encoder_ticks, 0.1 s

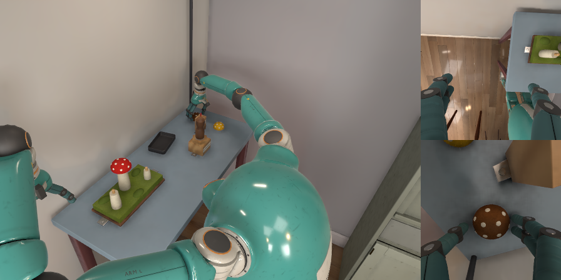R joints 85 69 -81 33 -76 77 90, 570 -602 25, 13 -4 -99, 32 95 0, 74, tips 0 -48 146, 12 43 147, -12 43 147. L joints 111 86 -67 93 -68 112 -53, 432 349 280, 1 0 -100, 0 -100 0, 126, tips 0 75 145, 12 -74 147, -12 -74 147. Torso joints 469. Base. Camera -100 548 865, 36 -71 -61, -88 -48 5
3012,2839,1131,2420,1184,2922,3069,74,0,-48,146,12,43,147,-12,43,147,3307,3024,1288,3109,1269,3317,1451,126,0,75,145,12,-74,147,-12,-74,147,469,0,0,2048

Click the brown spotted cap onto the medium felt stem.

3005,2834,1132,2418,1186,2915,3069,67,0,-44,146,12,38,147,-12,38,147,3307,3024,1288,3109,1269,3317,1451,126,0,75,145,12,-74,147,-12,-74,147,469,0,0,2048
